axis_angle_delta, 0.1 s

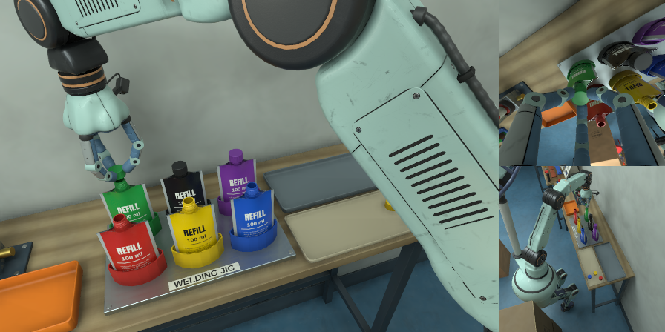R 539 187 186, 0 1 -100, -98 -18 0, 21, tips 0 -21 146, 15 8 146, -15 9 146. Camera 33 278 523, 63 -48 -61, -63 -78 -4

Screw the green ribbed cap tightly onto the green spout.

position: 0.0 0.0 -0.8; rotation: -0.33 0.72 0.61 0.1; gripper: 0.6; thumb: 0.0 2.1 -1.1; index: -2.2 -1.7 -1.6; middle: 2.3 -1.6 -1.6
